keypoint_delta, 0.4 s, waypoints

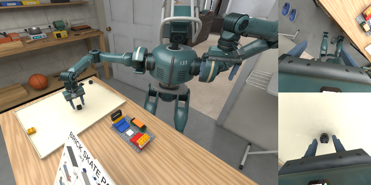R -390 590 655, 0 100 1, -76 0 -65, 50. L 334 305 528, 0 100 0, -97 0 25, 110. Base. Camera 626, 0 60 80, 100 0 0

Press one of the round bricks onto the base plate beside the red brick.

R501511500499500500499500500 L500500500 B500500500
